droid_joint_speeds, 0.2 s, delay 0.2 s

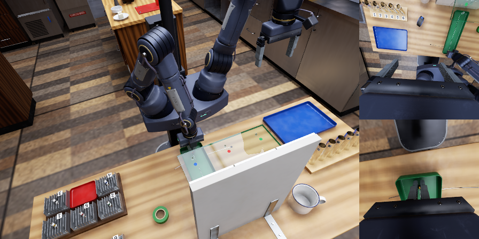R joints -40 48 -16 128 -27 14 -122, 316 -66 824, 3 0 -100, 7 100 0, 7. L joints -16 5 4 75 -20 105 15, 381 232 1262, 0 0 -100, 0 -100 0, 110. Torso joints 532. Camera 879 -248 1673, -66 17 -73, 35 93 -10

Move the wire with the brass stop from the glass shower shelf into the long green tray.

[0.04, 0.00, 0.01, -0.01, -0.01, 0.01, -0.02, 1.00, 0.00, 0.00, 0.00, 0.00, 0.00, 0.00, 0.00, 0.00, 0.000]
